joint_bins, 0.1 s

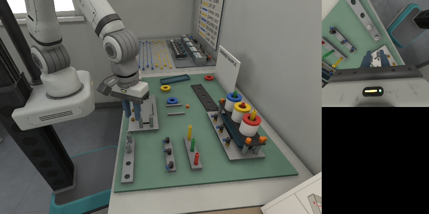R joints 55 20 119 0 41 79, 311 -363 945, 0 1 -100, -71 70 1, 26. Torso joints 488. Base. Camera 260 -814 1302, 25 76 -59, 94 -33 -3

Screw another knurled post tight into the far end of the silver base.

130 129 127 128 128 88 60 128 128 128 128
